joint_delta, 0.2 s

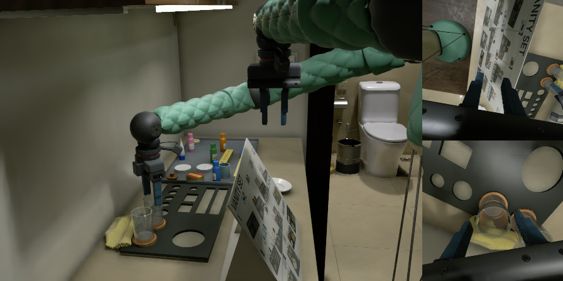R joints 65 32 -72 84 68 -91 20, 879 -157 110, 0 0 -100, -47 88 0, 69. L joints 104 39 -96 128 100 -86 -16, 568 55 382, -1 0 -100, 97 -24 -1, 30. Torso joints 855. Base. Camera 740 921 620, -3 -95 -31, -100 5 -4

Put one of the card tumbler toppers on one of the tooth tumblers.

R509522513522513481497503 B500500500
